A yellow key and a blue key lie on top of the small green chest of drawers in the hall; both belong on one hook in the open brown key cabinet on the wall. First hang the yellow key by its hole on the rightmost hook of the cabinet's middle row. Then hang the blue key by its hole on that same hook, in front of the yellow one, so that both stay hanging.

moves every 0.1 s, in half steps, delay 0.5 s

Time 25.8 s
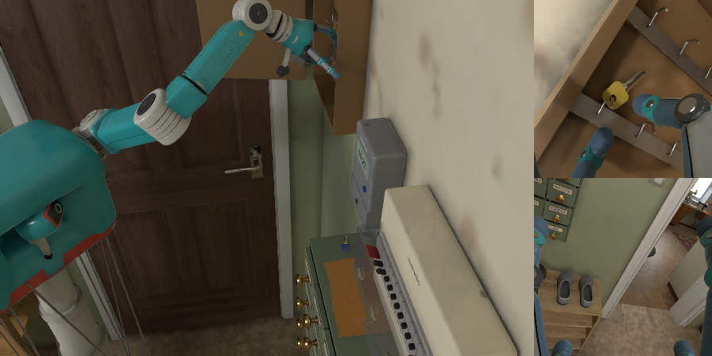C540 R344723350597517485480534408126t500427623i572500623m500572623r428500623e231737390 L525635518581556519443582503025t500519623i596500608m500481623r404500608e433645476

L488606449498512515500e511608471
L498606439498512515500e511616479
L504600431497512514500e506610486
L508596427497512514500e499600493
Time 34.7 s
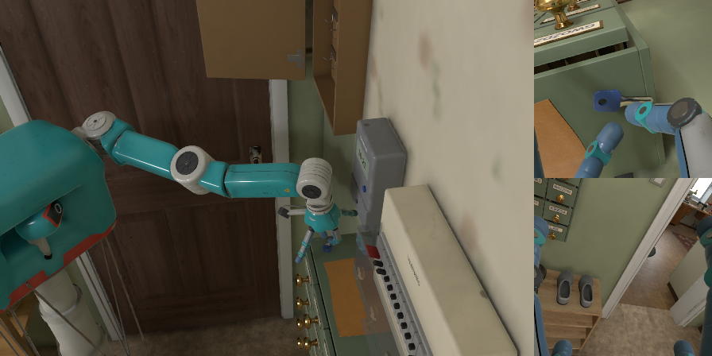C540 R344723350597517485480534408126t500427623i572500623m500572623r428500623e231737390 L522725456517598511438502578011t500513621i592500612m500489621r407500612e446683476

L501502501
Lt500501501
hold
L500502500500502500500
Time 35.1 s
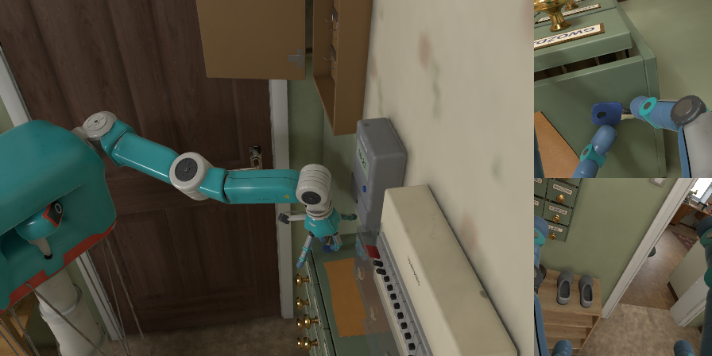C540 R344723350597517485480534408126t500427623i572500623m500572623r428500623e231737390 L522728457518598512437502577019t500517623i592500612m500484623r408500612e445686474

L499502501499512501500
L497502503499522501500
L497502503500536503500t500502501
L496502504500548503500
L494502505500552503500
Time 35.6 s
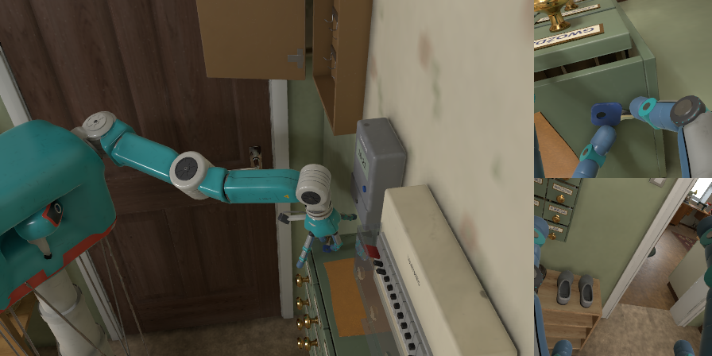C540 R343723350597517485480534408126t500427623i572500623m500572623r428500623e231737390 L522728457518598512437502577019t500516623i592500612m500483623r408500612e445686475

L493500504500552503500
L496500501500552503500t500503502
L499502501501552504500t500503502
L499502501501552504500
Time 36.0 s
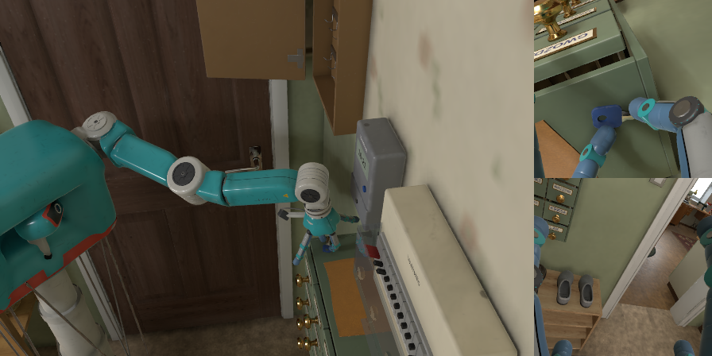C540 R344723350597517485480534408126t500427623i572500623m500572623r428500623e231737390 L521728457518598509446502584019t500516623i592500612m500483623r408500612e443688472

L500502500500552503500t500503501
L501502499500554503500e509506513
L503502497503554503500t500503501
L503502497503552503500t500503501
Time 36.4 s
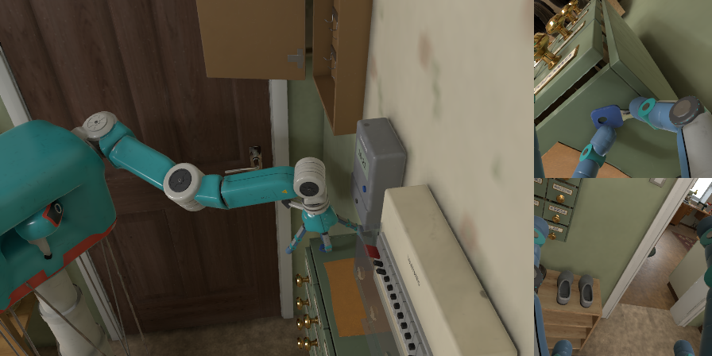C540 R344723350597517485480534408126t500427623i572500623m500572623r428500623e231737390 L520728457518598501487501599019t500516623i592500612m500483623r408500612e441690470

L502502496500552503500
L502502496501554501500
L503502494503550503500
L502496496501538501500
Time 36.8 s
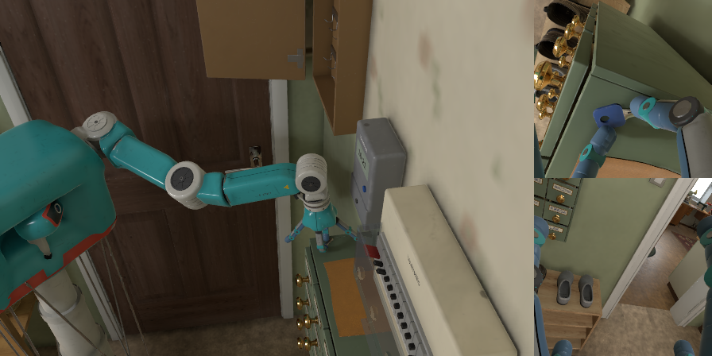C540 R343723350597517485480534408126t500427623i572500623m500572623r428500623e231737390 L520728457515599495526501597020t500517623i592500612m500483623r408500612e442690472

L501492499501522501500t500501500
L499484499501502501500
L499478501499484501500t500499499
L497482500499468501500t500498499
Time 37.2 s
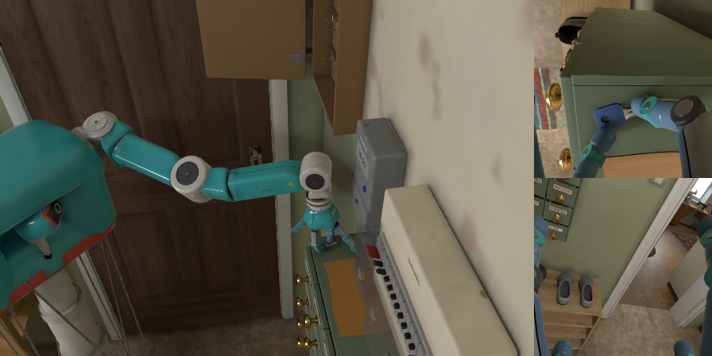C540 R343723350597517485480534408126t500427623i572500623m500572623r428500623e231737390 L520728456511599492561500579021t500518624i592500612m500483623r408500612e445689475

L497488500501456501500
L497492500501450501500
L497492500500448500500
L496490501500448500500
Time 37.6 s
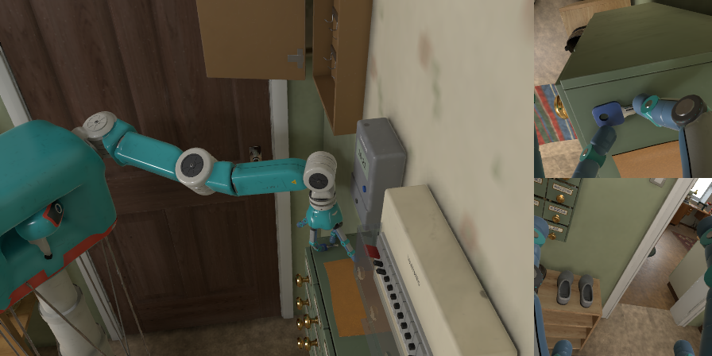C540 R344723350597517485480534408126t500427623i572500623m500572623r428500623e231737390 L521727455508599492574500568022t500519624i592500612m500483623r408500612e447685478

L493490501500450500500
L493492501500450500500
L493494501500450500500
L494494503500460500500
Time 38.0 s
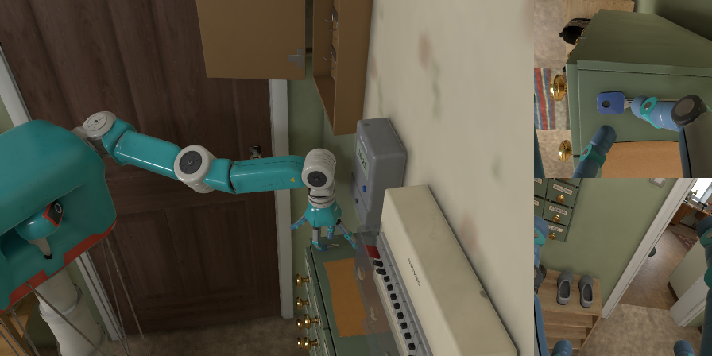C540 R344723350597517485480534408126t500427623i572500623m500572623r428500623e231737390 L520724455509599495550500587021t500518623i592500612m500483623r408500612e447684478

L496496501500472500500
L496496501500486500500
L499498501500496500500
L499498501
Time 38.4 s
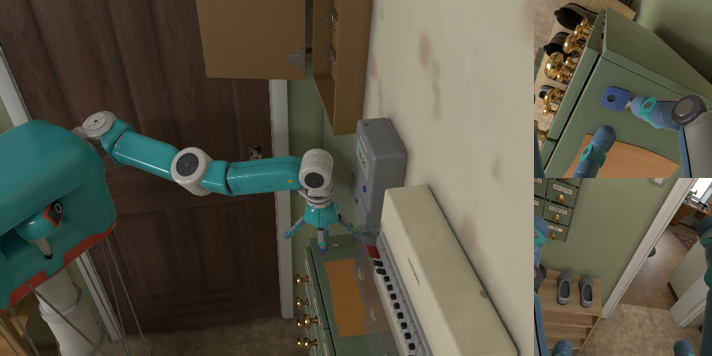C540 R344723350597517485480534408126t500427623i572500623m500572623r428500623e231737390 L519723455510599499513500599021t500517623i592500612m500483623r408500612e445684476

hold
hold
L500502500500492500500
L500508500500484500500
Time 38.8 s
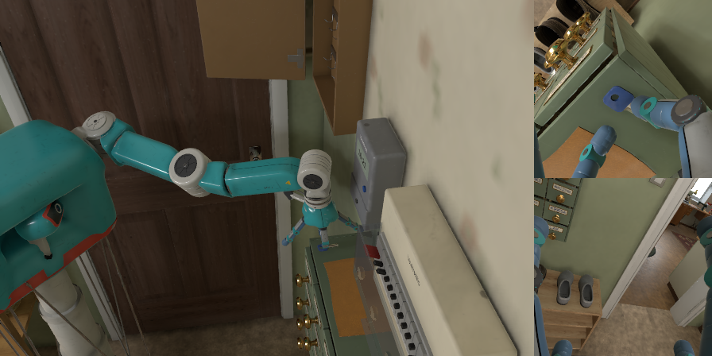C540 R344723350597517485480534408126t500427623i572500623m500572623r428500623e231737390 L518722455510599501490500600021t500517623i592500612m500483623r408500612e445683475

L500514500500482500500
L500518500500484500500
L500516500500490500500
L500512500
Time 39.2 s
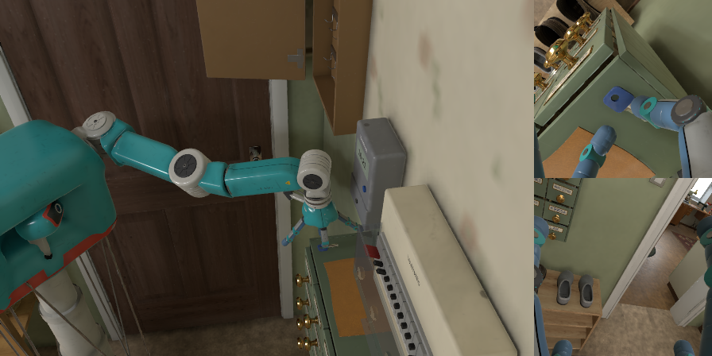C540 R344723350597517485480534408126t500427623i572500623m500572623r428500623e231737390 L518722455510599501490500599021t500517623i592500612m500483623r408500612e445684475

L499508501
L499504501
hold
hold
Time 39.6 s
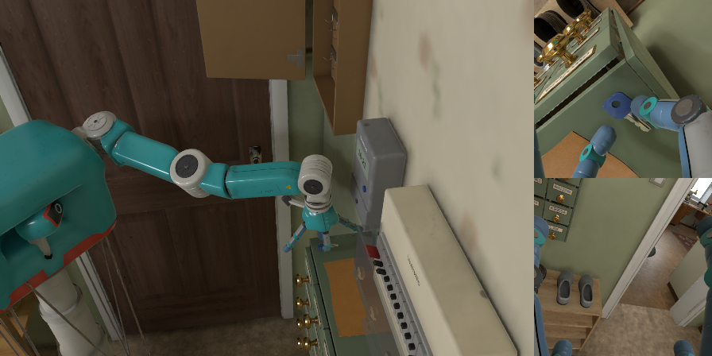C540 R344723350597517485480534408126t500427623i572500623m500572623r428500623e231737390 L519726455510599503478500597021t500517623i592500612m500483623r408500612e445685475

L499502501t500496500i505500496m500503500r496500496
Lm500504500
Lt500496500
Lt500496500m500504500
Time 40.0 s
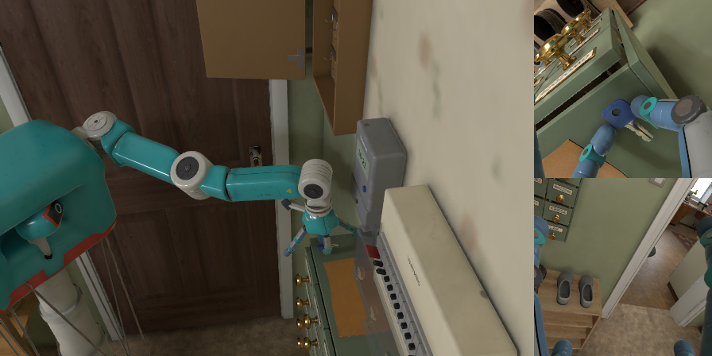C540 R344723350597517485480534408126t500427623i572500623m500572623r428500623e231737390 L519728455510599503476500597020t500517623i592500612m500484623r408500612e445686475

Lt500495500m500505500
L500504500
Lm500505500
Lt500498499m500503499
Lt500494497i499500501m500508496r497500498
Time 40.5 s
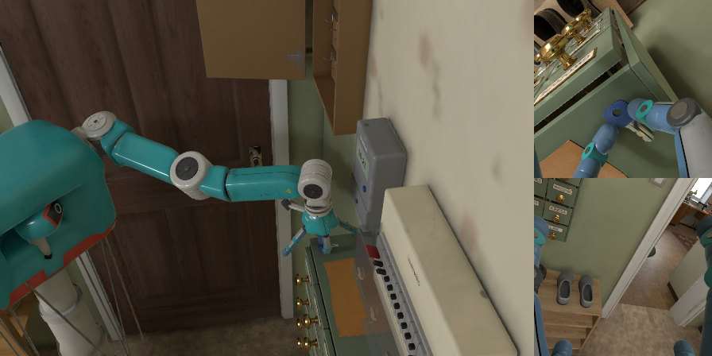C540 R344723350597517485480534408126t500427623i572500623m500572623r428500623e231737390 L519728455510599503476500597014t500514623i595500610m500486623r408500612e445686475

Lt500493496i496500504m500509495r501500500
Li494500505r503500502
Li494500505r505500504
Li495500504r505500504
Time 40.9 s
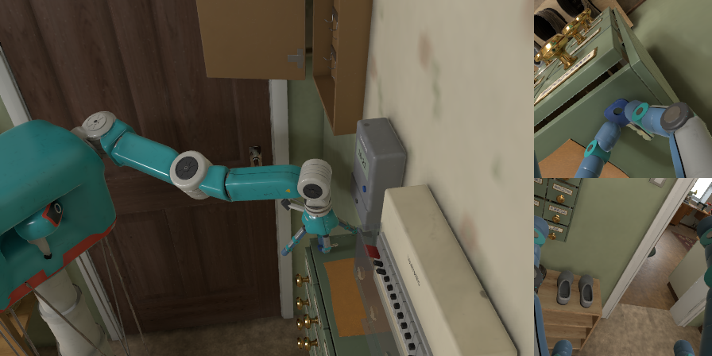C540 R343723350597517485480534408126t500427623i572500623m500572623r428500623e231737390 L519728455510599503476500597009t500512624i596500609m500488624r408500612e445686475

Li496500503r506500504
L501502501r503500502
L500498503r503500502
L499492501i499500501r503500502
L497484500
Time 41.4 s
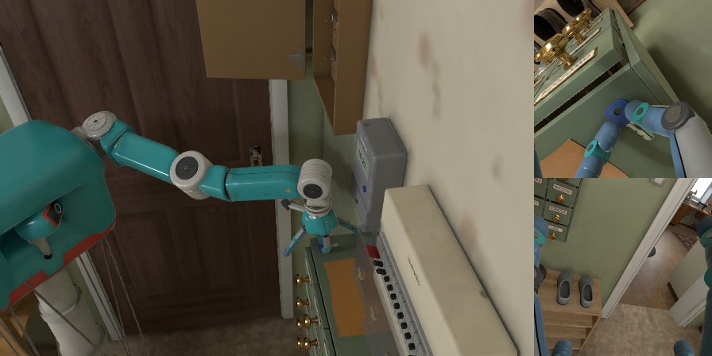C540 R343723350597517485480534408126t500427623i572500623m500572623r428500623e231737390 L519728455510599503476500597010t500511623i591500613m500488623r410500613e445686475

L493472501
L490468501
L490472498
L493482501
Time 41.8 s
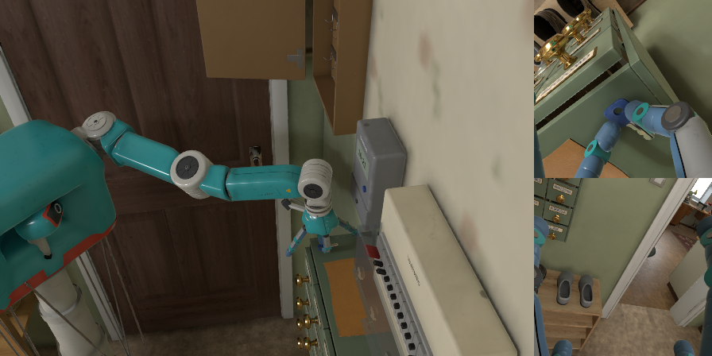C540 R344723350597517485480534408126t500427623i572500623m500572623r428500623e231737390 L519728455510599503476500597009t500511623i587500616m500488623r415500617e445686475

L496490501
hold
hold
hold
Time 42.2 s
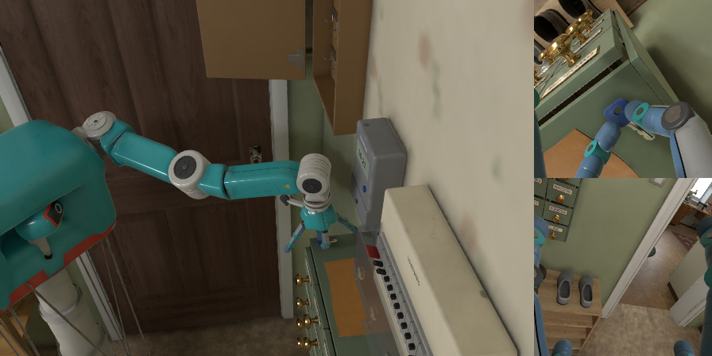C540 R344723350597517485480534408126t500427623i572500623m500572623r428500623e231737390 L518723455510599503476500597009t500511623i587500616m500488623r417500619e444684474

L495486515
L490472531
L484452550e489508485
L481430567500498497500e489496485
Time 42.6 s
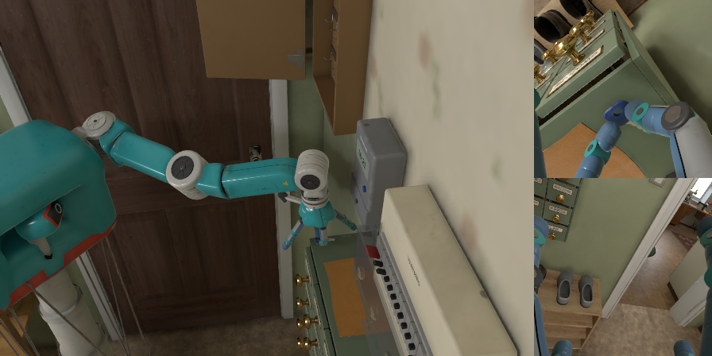C540 R344723350597517485480534408126t500427623i572500623m500572623r428500623e231737390 L517721455510599503476500597009t500511623i587500616m500488623r417500619e443683473

L480414576499492493500e481466479
L479408574500484489500e478442477
L478412567501472483500e467440473
L481414562498464477500e463438475
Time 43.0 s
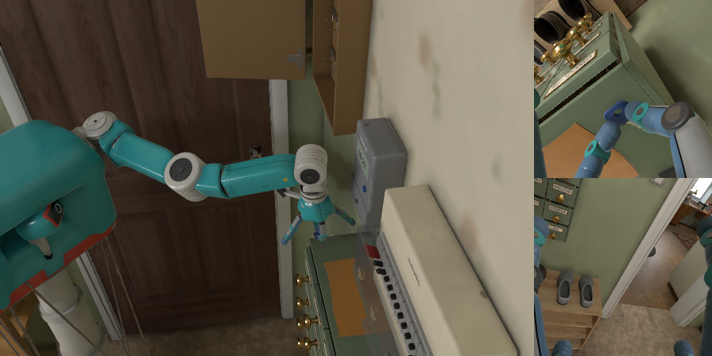C540 R344723350597517485480534408126t500427623i572500623m500572623r428500623e231737390 L516720457510599503476500597009t500511623i587500616m500488623r417500619e442684471

L484416556497460473500e467452479
L485418555495458472500e481470488
L490418553493458471500
L491416552490458468500
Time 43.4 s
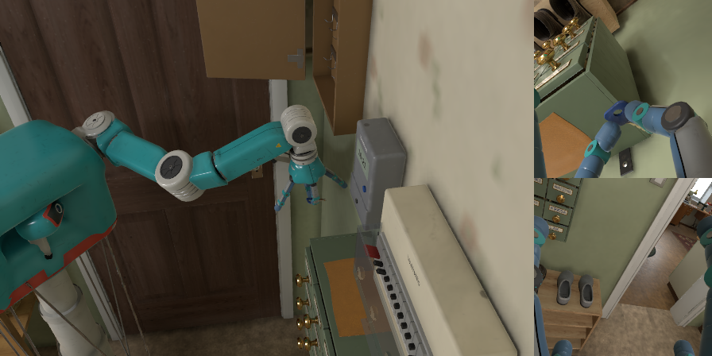C540 R344723350597517485480534408126t500427623i572500623m500572623r428500623e231737390 L513704472514599502472502596009t500511623i587500616m500488623r417500619e438678467

L492416551487460468500
L494418549486460470500
L498420548484462468500
L501424545483464467500
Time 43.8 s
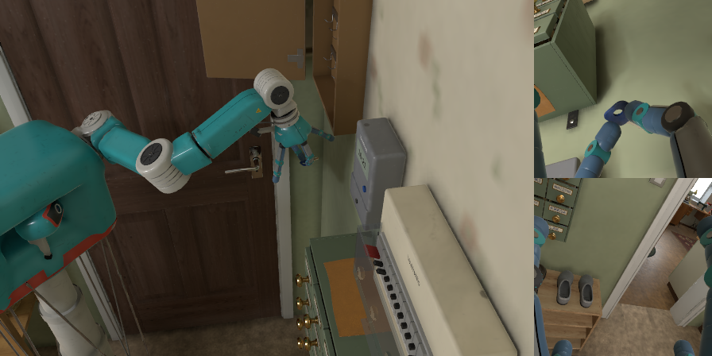C540 R344723350597517485480534408126t500427623i572500623m500572623r428500623e231737390 L509683486532594507445513583009t500511623i587500616m500488623r417500619e431667462

L504426543480464467500
L508428541477466467500
L514434539476468465500
L520438536476470465500
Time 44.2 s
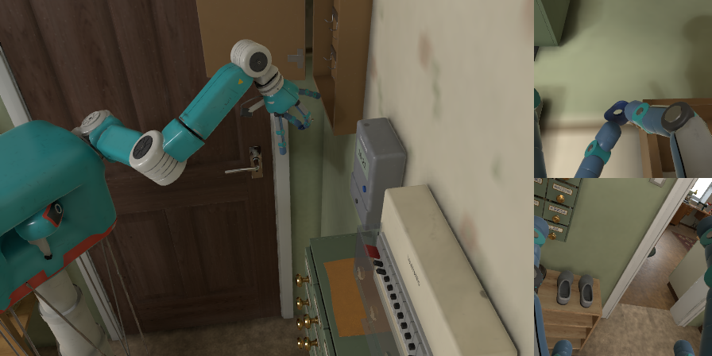C540 R344723350597517485480534408126t500427623i572500623m500572623r428500623e231737390 L508665498551585511428535560009t500511623i587500616m500488623r417500619e429661463

L528442534477476469500
L540446531481482474500
L547454527488488484500
L549466523493494493500
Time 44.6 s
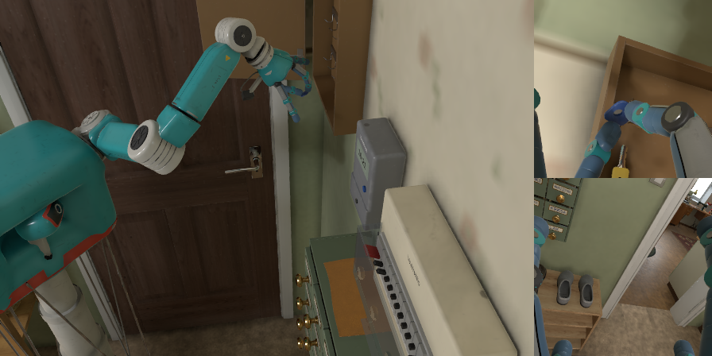C540 R344723350597517485480534408126t500427623i572500623m500572623r428500623e231737390 L510649507567572515427561532009t500511623i587500616m500488623r417500619e429656465

L536478516
L521488508
hold
L501498499
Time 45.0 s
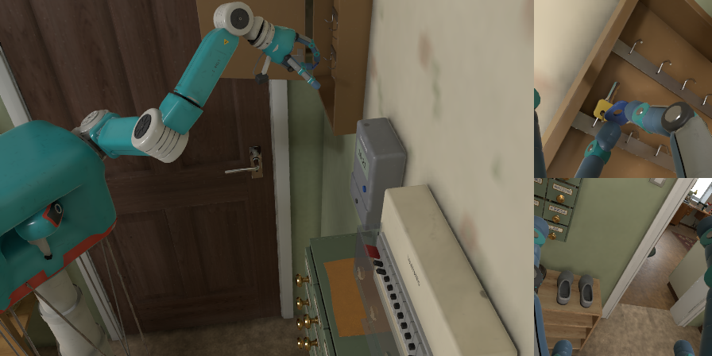C540 R344723350597517485480534408126t500427623i572500623m500572623r428500623e231737390 L517636514579558518440580506009t500511623i587500616m500488623r417500619e432652470

L500498500
hold
hold
L504502502
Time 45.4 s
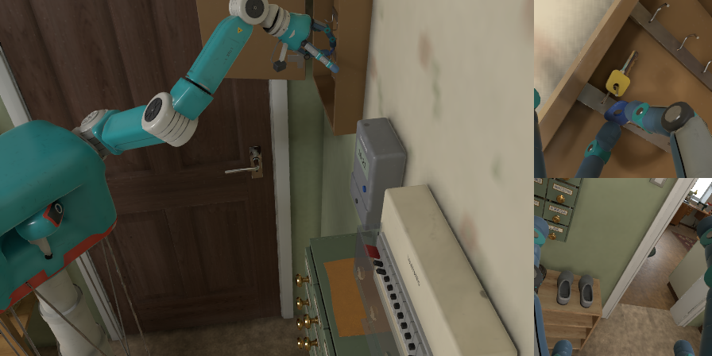C540 R344723350597517485480534408126t500427623i572500623m500572623r428500623e231737390 L525631518580556519442582502009t500511623i587500616m500488623r417500619e436648478

L510508502
L513514502
L513514502
L511508503
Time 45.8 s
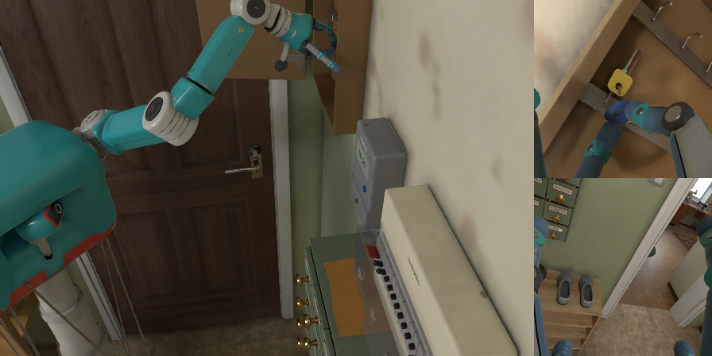C540 R344723350597517485480534408126t500427623i572500623m500572623r428500623e231737390 L526631518581556519442582502009t500511623i587500616m500488623r417500619e436648478

L508500506
L505498506
L505498506
L506500503
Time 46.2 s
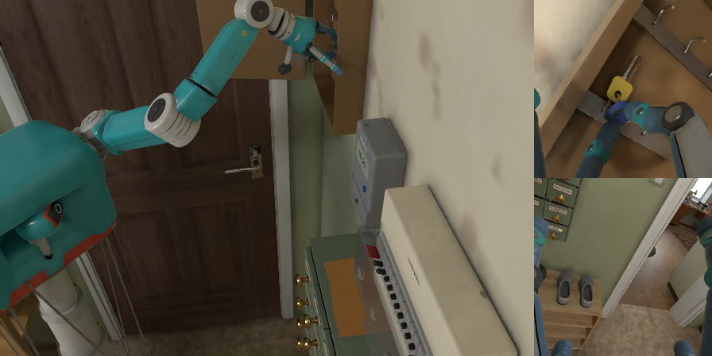C540 R344723350597517485480534408126t500427623i572500623m500572623r428500623e231737390 L527633518581556519442582502009t500511623i587500616m500488623r417500619e437649479

L504500502
L503498503
L501498504
L503500503
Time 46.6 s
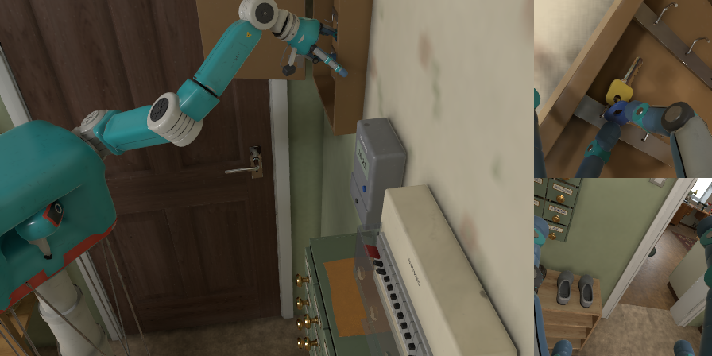C540 R344723350597517485480534408126t500427623i572500623m500572623r428500623e231737390 L530634519581556519442582502009t500511623i587500616m500488623r417500619e438649480

L503502500
L503504500
L503504500
L501500501
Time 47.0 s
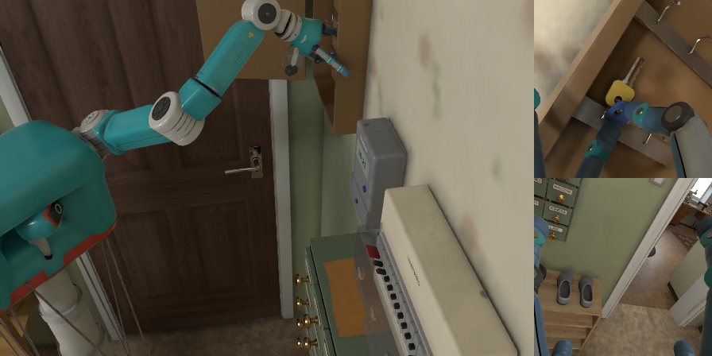C540 R344723350597517485480534408126t500427623i572500623m500572623r428500623e231737390 L531635519581556519442582503009t500511623i587500616m500488623r417500619e439649481

hold
hold
hold
Lt500495497i501500499m500507496r499500499
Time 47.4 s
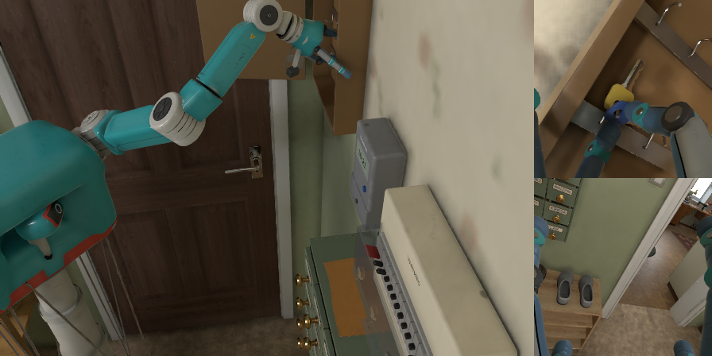C540 R344723350597517485480534408126t500427623i572500623m500572623r428500623e231737390 L532636519580556519442582502009t500511623i587500616m500488623r417500619e439650481

Lt500500499i504500497m500501498r494500495
Lt500506499m500495499r491500494
Lt500508500i510500492m500492500r489500492
Lr491500493
Li506500495r495500495
Li503500497r497500497
hold
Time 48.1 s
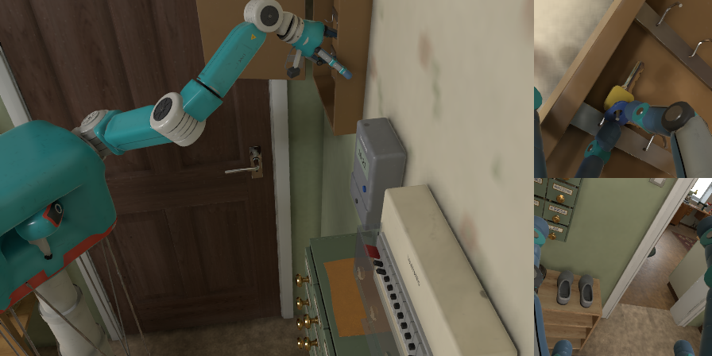C540 R344723350597517485480534408126t500427623i572500623m500572623r428500623e231737390 L532636519581556519442582503009t500511623i586500617m500488623r417500619e440650481

L497496500
L494494500i503500497r495500495
L487490498i503500497
L476482495
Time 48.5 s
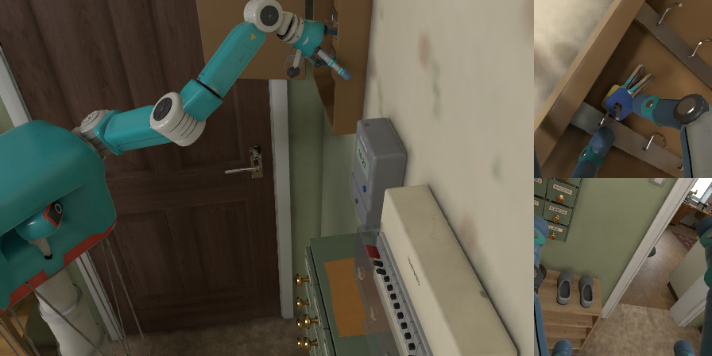C540 R344723350597517485480534408126t500427623i572500623m500572623r428500623e231737390 L532636519581556519442582502024t500519623i595500610m500481623r407500612e440650481

L461476493r497500497
L445476491r497500497
L432480489
L423488490
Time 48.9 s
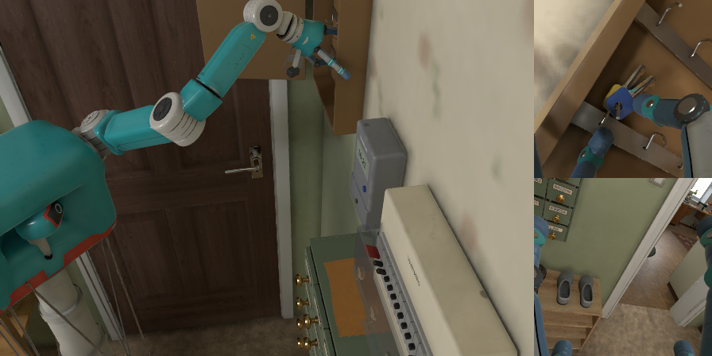C540 R344723350597517485480534408126t500427623i572500623m500572623r428500623e231737390 L532636519581556519442582502025t500519623i593500611m500481623r408500612e439650481

L428494493
L446496495
L470498497
L490498501
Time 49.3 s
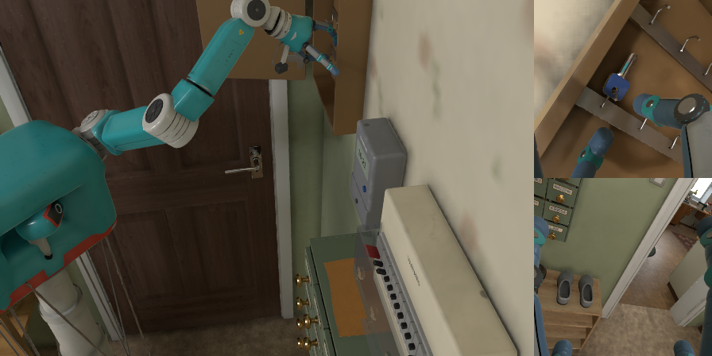C540 R344723350597517485480534408126t500427623i572500623m500572623r428500623e231737390 L524632518581556519443582503025t500520623i594500611m500480623r407500612e435648476

L499498501
hold
hold
hold
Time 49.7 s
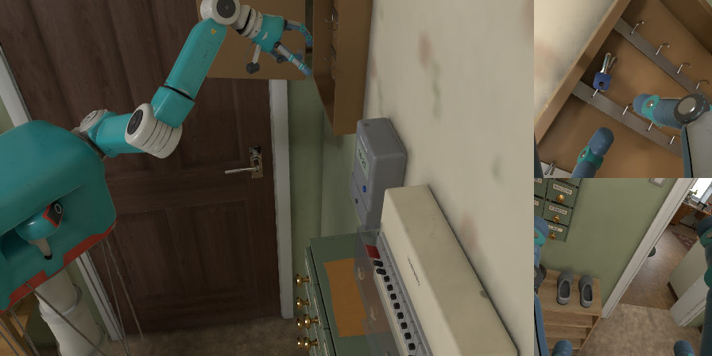C540 R344723350597517485480534408126t500427623i572500623m500572623r428500623e231737390 L510630516581556519443582503025t500520623i594500611m500480623r407500612e428649468

hold
hold
hold
hold
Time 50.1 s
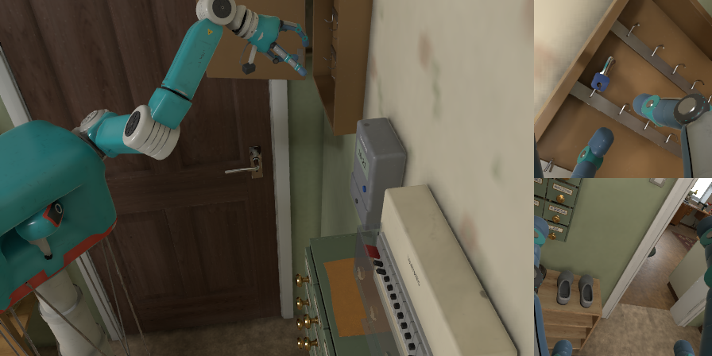C540 R344723350597517485480534408126t500427623i572500623m500572623r428500623e231737390 L508631515581556519442582503025t500520623i594500611m500480623r407500612e427649468

hold
hold
hold
hold
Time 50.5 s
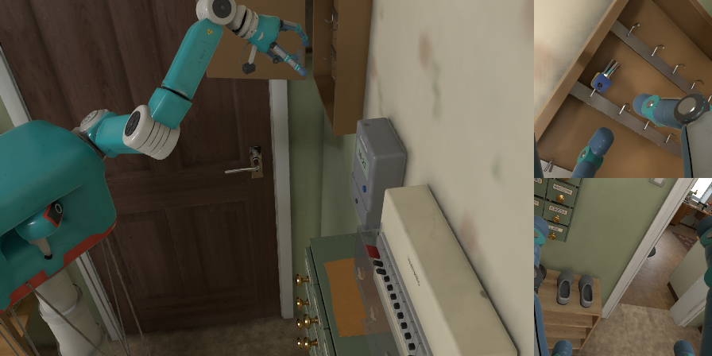C540 R344723350597517485480534408126t500427623i572500623m500572623r428500623e231737390 L508631516580556519442582503025t500520623i594500611m500480623r407500612e427649468

hold
hold
hold
hold
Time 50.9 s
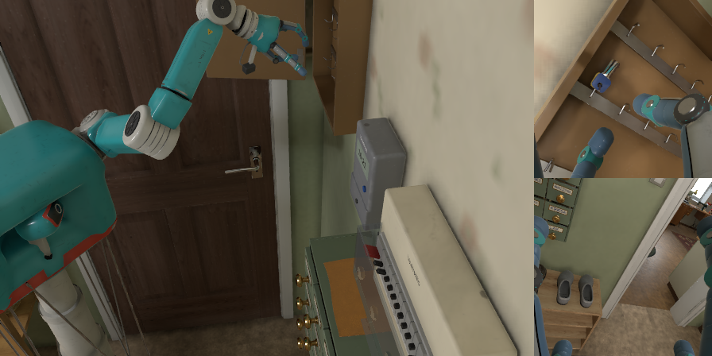C540 R344723350597517485480534408126t500427623i572500623m500572623r428500623e231737390 L508631515580556519442582503025t500520623i594500611m500480623r407500612e427649468

hold
hold
hold
hold
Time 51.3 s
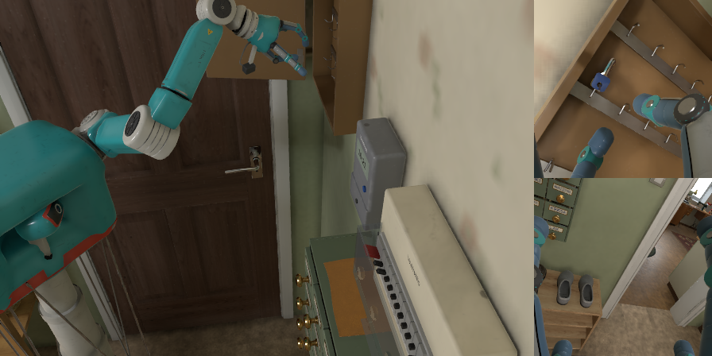C540 R344723350597517485480534408126t500427623i572500623m500572623r428500623e231737390 L508631516580556519442582503025t500520623i594500611m500480623r407500612e427649468

hold
hold
hold
hold
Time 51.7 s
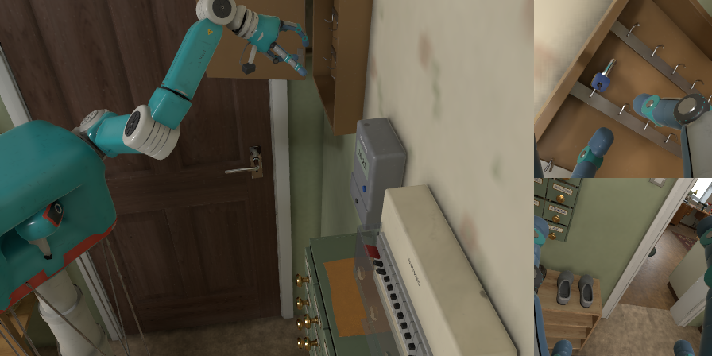C540 R344723350597517485480534408126t500427623i572500623m500572623r428500623e231737390 L508631515580556519442582502025t500520623i594500611m500480623r407500612e427649468

hold
hold
hold
hold
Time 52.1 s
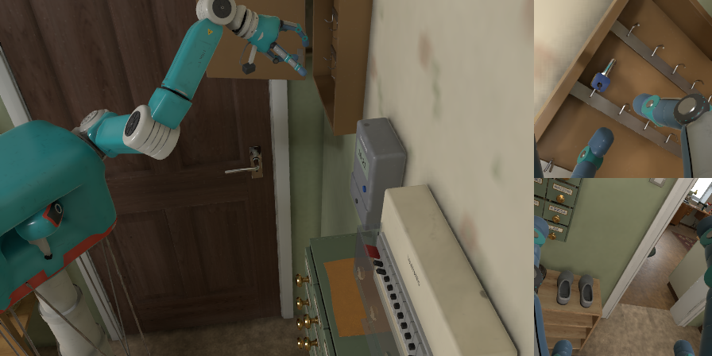C540 R344723350597517485480534408126t500427623i572500623m500572623r428500623e231737390 L508631515581556519442582503025t500520623i594500611m500480623r407500612e427649468

hold
hold
hold
hold
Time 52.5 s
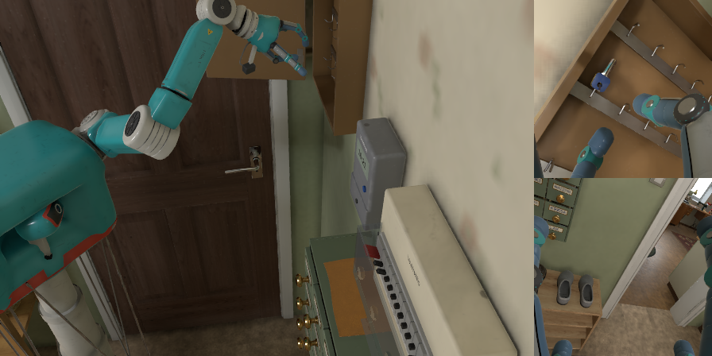C540 R344723350597517485480534408126t500427623i572500623m500572623r428500623e231737390 L508631515581556519442582503025t500520623i594500611m500480623r407500612e427649468

done
